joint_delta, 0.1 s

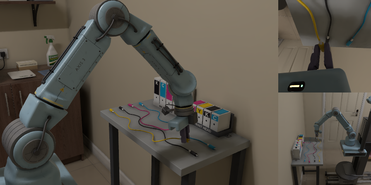R joints -3 34 -14 106 -10 43 52, 563 -83 62, 5 -14 -99, 95 32 1, 12. Torso joints 485. Camera -62 -721 525, 53 79 -32, 83 -55 0

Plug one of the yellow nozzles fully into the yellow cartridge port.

R505499530464475529430488
